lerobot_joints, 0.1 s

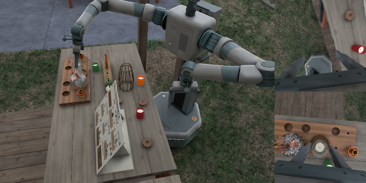R joints 106 55 -113 88 -91 75 -111, 700 -433 136, 16 -11 -98, -59 -81 0, 77. L joints 122 60 -122 132 -82 79 -65, 467 342 149, 0 1 -100, 74 -67 -1, 128. Torso joints 684. Base. Camera 1231 777 1065, -49 -52 -70, -74 68 2
{"right_j1.pos": 105.5, "right_j2.pos": 55.4, "right_j3.pos": -112.6, "right_j4.pos": 88.2, "right_j5.pos": -90.9, "right_j6.pos": 74.6, "right_j7.pos": -111.3, "right_grip.pos": 60, "left_j1.pos": 121.9, "left_j2.pos": 60.1, "left_j3.pos": -121.6, "left_j4.pos": 131.6, "left_j5.pos": -82.3, "left_j6.pos": 78.8, "left_j7.pos": -65.4, "left_grip.pos": 100, "t1.pos": 684.5, "forward.pos": 0.0, "left.pos": 0.0, "turn_left.pos": 0.0}

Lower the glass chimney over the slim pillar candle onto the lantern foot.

{"right_j1.pos": 106.0, "right_j2.pos": 55.5, "right_j3.pos": -112.5, "right_j4.pos": 88.4, "right_j5.pos": -90.8, "right_j6.pos": 75.1, "right_j7.pos": -111.3, "right_grip.pos": 60, "left_j1.pos": 121.9, "left_j2.pos": 60.2, "left_j3.pos": -121.6, "left_j4.pos": 131.7, "left_j5.pos": -82.2, "left_j6.pos": 78.9, "left_j7.pos": -65.4, "left_grip.pos": 100, "t1.pos": 684.5, "forward.pos": 0.0, "left.pos": 0.0, "turn_left.pos": 0.0}
